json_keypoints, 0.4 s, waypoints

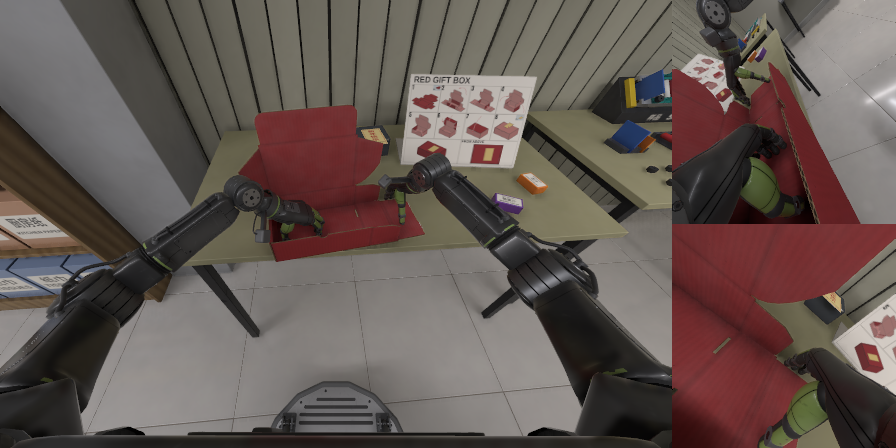R 633 -181 798, -7 -2 -100, 98 20 -8, 96, tips 15 -12 123, 21 105 124, 4 108 125, -12 107 122, -28 103 103. L 523 94 797, 11 2 -99, -31 95 -1, 70, tips 15 -4 124, 21 -90 125, 4 -89 125, -12 -89 122, -28 -91 108. Base. Head 0 49. Camera 101 0 1332, 66 0 -75, 0 -100 0
{"right": {"points": [642.2, -179.4, 917.8, 576.7, -193.0, 802.5, 690.0, -169.6, 793.8], "thumb": [14.7, -12.3, 122.9], "index": [21.0, 105.1, 124.4], "middle": [4.1, 107.9, 124.6], "ring": [-12.4, 106.9, 121.8], "little": [-27.6, 103.4, 102.8]}, "left": {"points": [509.7, 91.7, 916.8, 508.8, 137.3, 797.0, 536.4, 51.4, 798.0], "thumb": [14.7, -4.2, 124.2], "index": [21.4, -89.9, 125.3], "middle": [4.0, -88.9, 125.2], "ring": [-12.1, -89.3, 121.9], "little": [-27.8, -91.4, 108.5]}, "base": [0.0, 0.0, 0.000], "head": [0.001, 0.851]}

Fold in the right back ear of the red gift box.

{"right": {"points": [609.7, -188.5, 915.5, 542.7, -197.0, 800.6, 657.4, -182.1, 791.2], "thumb": [15.5, -11.9, 122.4], "index": [21.1, 106.1, 124.3], "middle": [4.1, 105.0, 125.7], "ring": [-12.4, 106.4, 121.7], "little": [-27.9, 105.1, 102.2]}, "left": {"points": [505.2, 94.2, 913.7, 507.8, 140.5, 794.1, 529.0, 52.5, 794.7], "thumb": [15.2, -4.7, 124.5], "index": [20.6, -90.3, 125.2], "middle": [4.1, -88.5, 125.7], "ring": [-12.0, -89.5, 121.9]}, "base": [-0.1, 0.0, 0.000], "head": [0.003, 0.851]}
